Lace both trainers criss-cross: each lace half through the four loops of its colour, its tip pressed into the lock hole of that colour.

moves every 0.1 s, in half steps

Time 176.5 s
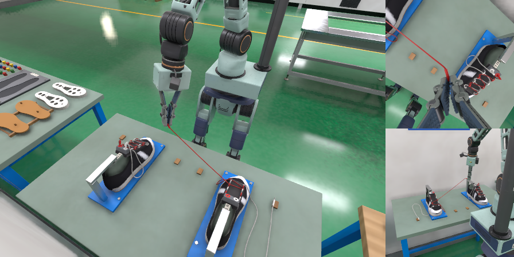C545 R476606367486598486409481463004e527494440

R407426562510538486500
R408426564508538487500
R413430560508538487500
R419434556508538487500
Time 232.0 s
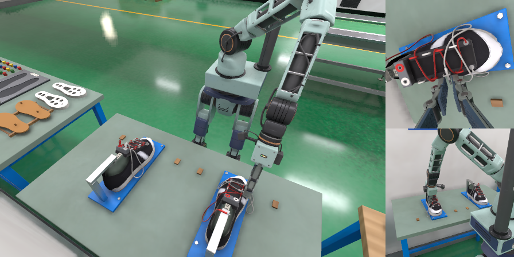C545 R548646321479589460540545580012e585520405

R498500501500500500488
hold
hold
R498500501
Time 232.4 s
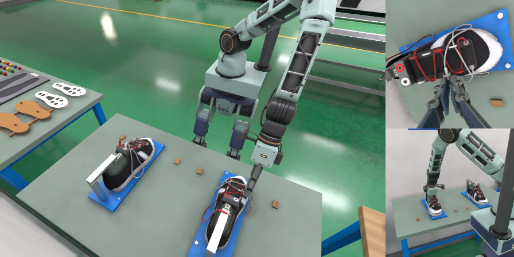C545 R548647321479589460540545580005e585520405

R500500500
R511498495
R526496489
R538488495503494501500
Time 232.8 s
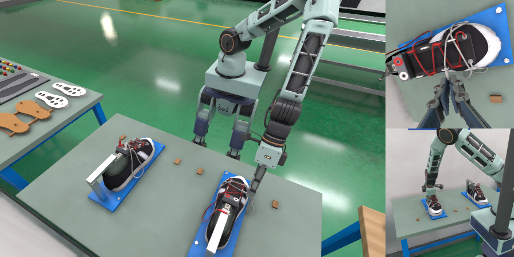C545 R552646320480589460539545580004e588521405

R547476509504486502500
R563458527507474503500
R580444542512464504500
R589436548515458504500
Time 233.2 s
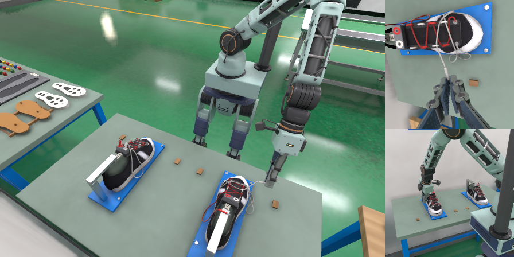C545 R567636327486591462519540590004e592515415

R595432553516454506500
R595432553516452506500
R598432554517452503500
R600430553517452503500
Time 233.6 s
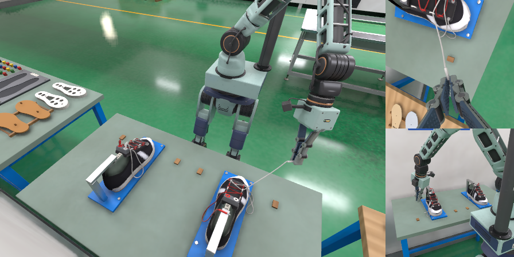C545 R588621339495595469484530594004e590505431

R598430554518452505500
R598432554516454506500
R598432554516454506500
R598432554518454505500
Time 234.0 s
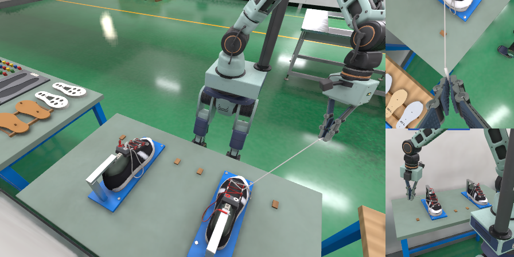C545 R609605351499598480451517585004e587500440

R597430552517452503500
R599430555517452503500e504500512
R594432554515454504500
R585440548516452506500
